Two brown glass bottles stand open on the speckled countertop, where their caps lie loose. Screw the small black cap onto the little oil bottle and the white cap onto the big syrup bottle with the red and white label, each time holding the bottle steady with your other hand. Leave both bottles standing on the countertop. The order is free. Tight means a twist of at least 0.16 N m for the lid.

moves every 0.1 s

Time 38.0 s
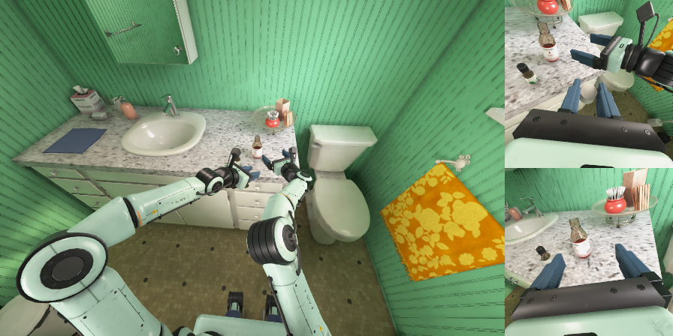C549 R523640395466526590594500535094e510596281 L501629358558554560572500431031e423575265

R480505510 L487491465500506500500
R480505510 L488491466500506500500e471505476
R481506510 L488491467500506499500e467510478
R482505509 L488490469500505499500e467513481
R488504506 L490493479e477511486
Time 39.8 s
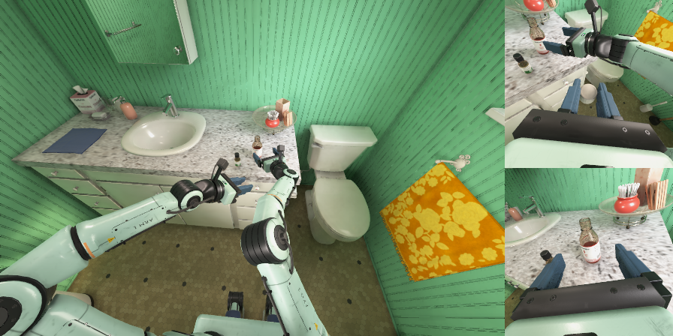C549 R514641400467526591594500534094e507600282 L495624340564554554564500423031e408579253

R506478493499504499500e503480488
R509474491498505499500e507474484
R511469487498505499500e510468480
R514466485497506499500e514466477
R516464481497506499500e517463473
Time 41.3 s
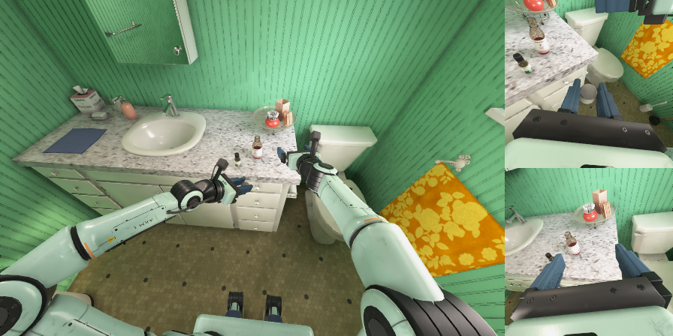C549 R538609369489540591599501512094e544563245 L495625340564554554564500423031e408579253

R515505475498500499500e563503480
R510508478499499499500e561509486
R506510481500498499500
R502512485501497499500e556518497
R499512488502497500500e551522501
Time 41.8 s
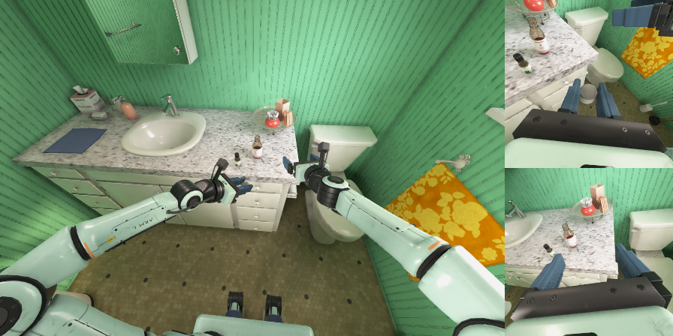C549 R542612360488540591599499514094e571567239 L495624340564554554564500423031e408579253

R495511490502497500500e546524506
R492510492503497500500e542527508
R489508494504496500500e537528511
R488507495505496501500e532528512
R488505496505496502500e527526513
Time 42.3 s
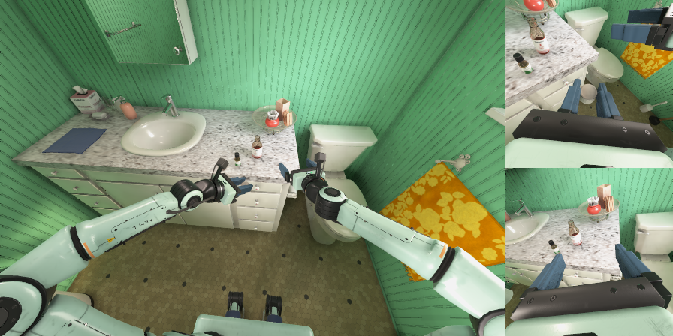C549 R538616357483535592598499519094e589578243 L495624340564554554564500424031e408579253

R488504496504497502500e523524513
R489503497504498502500e518521512
R490503497503498501500e513518511
R492501498503498501500
R495501499
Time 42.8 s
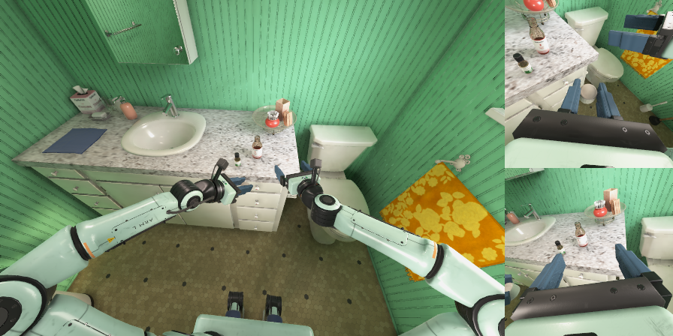C549 R534617356479530593598500522094e597587247 L495624340564554554564500423031e408579253

hold
hold
R500500500
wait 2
R496505509
R492510519501499500500
R485518534501497500500
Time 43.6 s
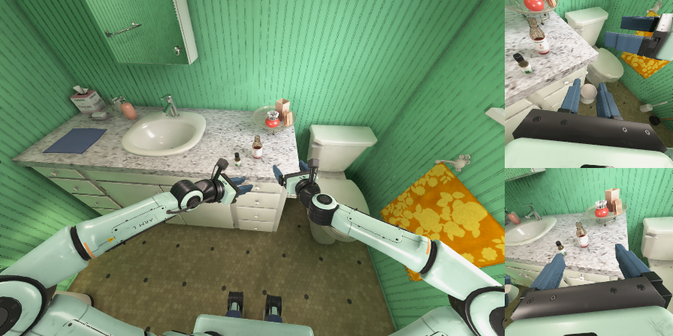C549 R532618358478529593597500523094e597589251 L495624340564554554564500424031e408579253

R481524544501496501500
R477529550501496501500
R476531552501496500500
R475531552502495500500
R475531552502495500500
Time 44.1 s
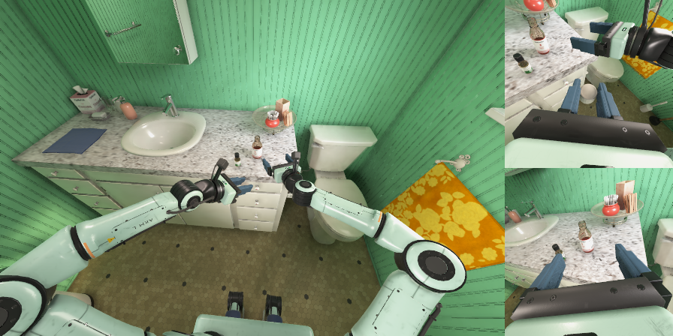C549 R523630379473528592596500528094e592604273 L495624340564554554564500424031e408579253

R476531552501495500500
R477529551501496500500
R481525544501497500500
R485519534501497501500
R492511520
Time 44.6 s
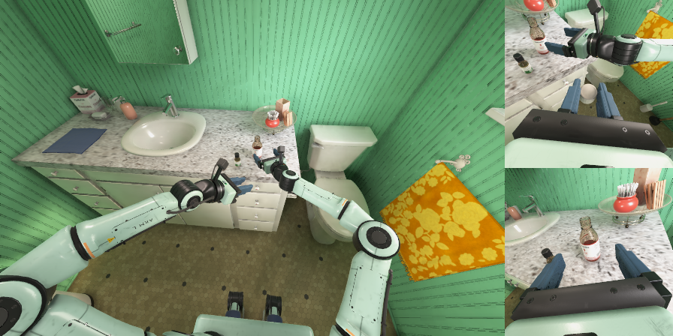C549 R514641398468526591594500534094e581618289 L495624340564554554564500424031e408579253

hold
hold
hold
R500500500
hold
R499504503
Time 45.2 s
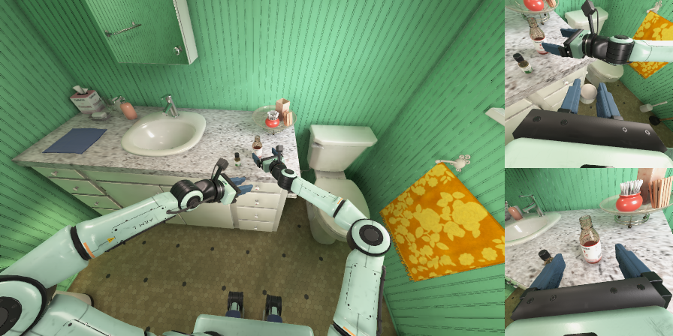C549 R513643402466526590594500535094e579620290 L495624340564554554564500423031e408579253

R497510509
R494520518
R490530527
R488532532
R488527534
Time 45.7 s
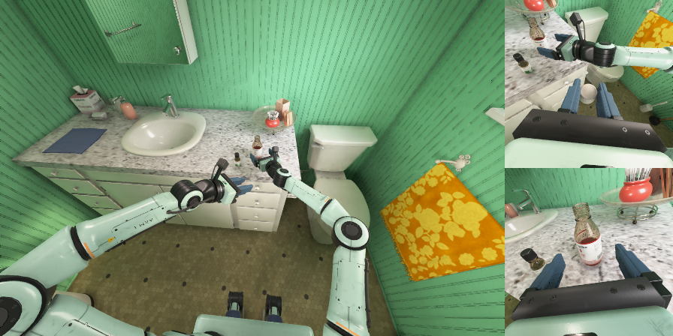C549 R510653411466526590594501535094e572627295 L495624340564554554564500424031e408579253

R488518532
R489511531
R490508526500500499500
R492503522
R494498515
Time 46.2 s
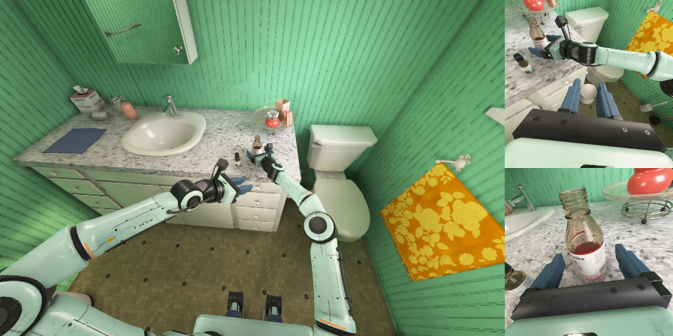C549 R505658423466527590594500535094e553630301 L495624340564554554564500424031e408579253

R497495508501501500500
hold
hold
R501500500500500500460
R500500500500500500460
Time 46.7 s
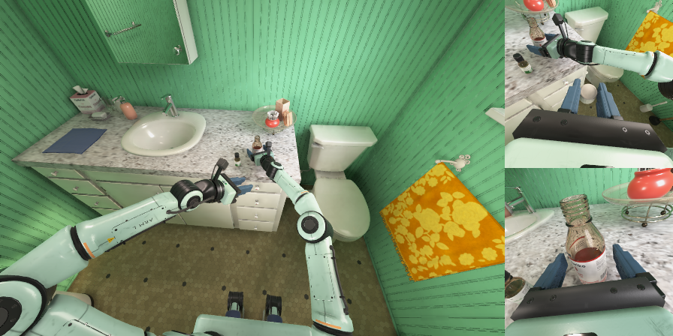C549 R505657424466526591594500535070e548630301 L495624340564554554564500423031e408579253

R500500500500500500460
R500500500500500500460
R500500500500500500490
R500500500500500500490
R500500500500500500490
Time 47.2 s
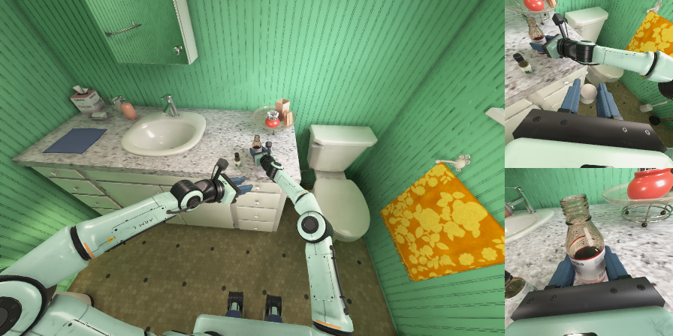C549 R505657424466526591594500535052e548630301 L495624340564554554564500423031e408579253

hold
hold
hold
hold
R500495500
